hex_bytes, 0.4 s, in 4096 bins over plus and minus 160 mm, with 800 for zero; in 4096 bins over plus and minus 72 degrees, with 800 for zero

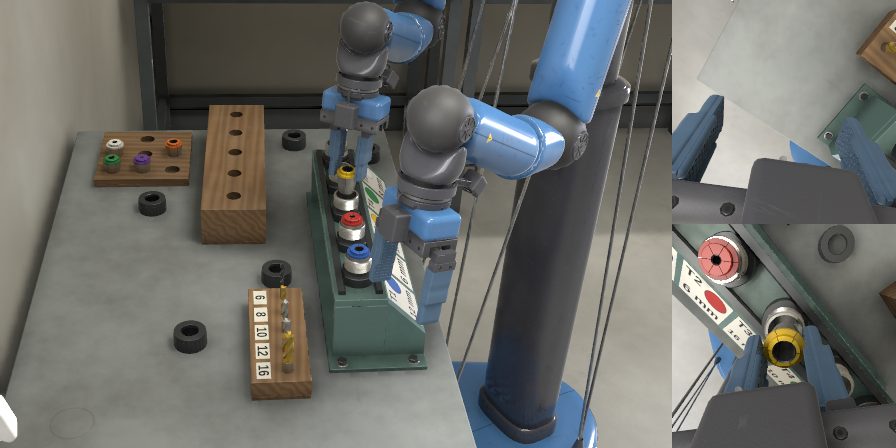R 47 749 1314, -7 99 -16, -91 0 42, 32. L 109 705 941, -12 98 -14, -50 6 86, 94. Base. Camera 947, 2 54 84, 100 -4 0

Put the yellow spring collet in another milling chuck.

7C4803946800800800C82800800800800800800000800800800
